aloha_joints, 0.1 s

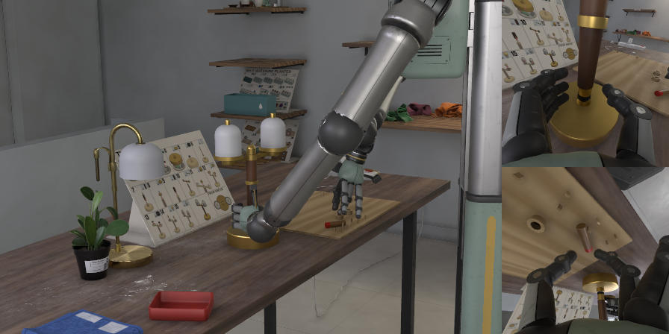R joints 7 57 -76 122 -1 -58 -27, 275 -183 69, 32 10 -94, -36 93 -2, 26, tips 0 -23 145, 23 103 129, 0 21 146, -23 103 129. L joints 32 23 -85 51 5 49 129, 507 -17 92, 24 -96 -11, -97 -25 1, 52, tips 0 36 145, 23 -34 147, 0 -34 147, -23 -34 147. Torso joints 899. Base. Camera 194 1964 653, 15 -97 -21, -99 -15 -2
[0.557, 0.409, -1.481, 0.892, 0.093, 0.856, 2.251, 0.42, 0.000, 0.036, 0.145, 0.023, -0.034, 0.147, 0.000, -0.034, 0.147, -0.023, -0.034, 0.147, 0.123, 1.001, -1.332, 2.130, -0.021, -1.019, -0.465, 0.21, 0.000, -0.023, 0.145, 0.023, 0.103, 0.129, 0.000, 0.021, 0.146, -0.023, 0.103, 0.129, 0.899, 0.000, 0.000, 0.000]

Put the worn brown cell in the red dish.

[0.534, 0.508, -1.466, 0.990, 0.091, 0.854, 2.243, 0.42, 0.000, 0.037, 0.145, 0.023, -0.034, 0.147, 0.000, -0.034, 0.147, -0.023, -0.035, 0.146, 0.141, 1.000, -1.337, 2.077, -0.079, -0.927, -0.515, 0.21, 0.000, -0.023, 0.146, 0.023, 0.103, 0.129, 0.000, 0.021, 0.146, -0.023, 0.103, 0.129, 0.899, 0.000, 0.000, 0.000]
